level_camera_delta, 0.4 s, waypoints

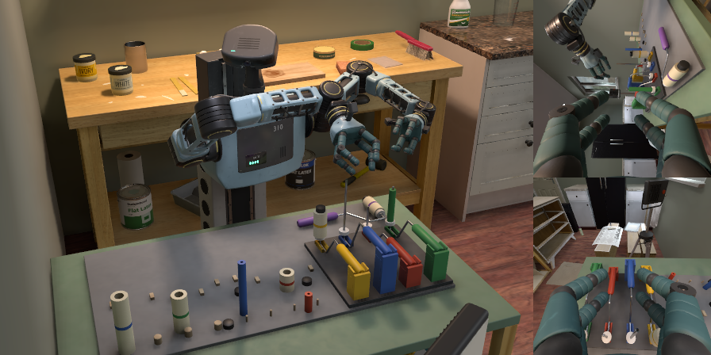R 224 691 1393, 32 46 -83, -93 0 -36, 37, tips 18 -27 131, 19 27 131, -19 27 131, -19 -27 131. L 380 773 1703, -48 1 -88, -1 100 1, 34, tips 18 26 131, 19 -25 130, -19 -25 131, -19 25 131. Base. Camera 950, -1 46 89, 100 1 0

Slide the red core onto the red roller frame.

R422570366500518500499t500500500i500500500m500500500r500499500 L500500500500500500501t500500500i500500500m500500500r500500500 B500500500
